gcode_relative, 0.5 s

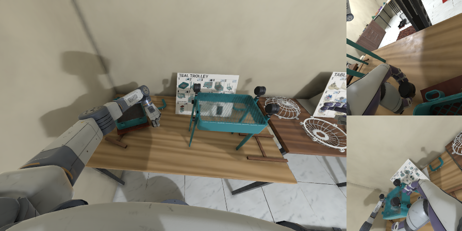R 425 -524 401, 0 100 0, 94 0 -34, 79, tips 15 0 124, 24 93 125, 6 94 126, -10 40 66, -22 39 60. L 592 173 48, 6 -6 -100, 77 64 0, 34, tips 15 -22 124, 24 -72 125, 6 -71 125, -10 -41 56, -22 -42 51. Base. Head 5 49. Camera 128 6 680, 65 5 -76, 8 -100 0

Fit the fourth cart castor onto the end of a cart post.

T1 G91 G1 X0.0 Y0.0 Z0.0 A0.0 B0.0 C0.0 S79.1
T2 G91 G1 X-2.2 Y-4.1 Z21.9 A0.0 B0.0 C0.0 S19.2
T2 M100 (ring) 0.4 -1.7 -0.8
